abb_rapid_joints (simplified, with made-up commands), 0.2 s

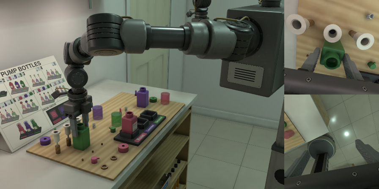R joints 130 40 -122 111 -75 27 156, 489 -311 298, 0 0 -100, 0 -100 0, 110. L joints 103 58 -126 87 -65 8 -47, 504 511 84, 0 0 -100, 24 -97 0, 55. Torso joints 803. Base. Camera -285 1118 595, 59 -72 -36, -77 -63 0
T_ROB_R: MoveAbsJ [130.2,39.5,-122.0,110.8,-75.1,26.5,156.2], v10, fine, tool0;
T_ROB_R: g_MoveTo 110.0;
T_ROB_L: MoveAbsJ [102.6,57.6,-125.6,87.0,-65.3,8.2,-47.3], v10, fine, tool0;
T_ROB_L: g_MoveTo 54.6;
Set_torso [803.4];
Set_base [0.0,0.0,0.0];

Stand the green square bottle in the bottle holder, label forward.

T_ROB_L: g_MoveTo 35.7;
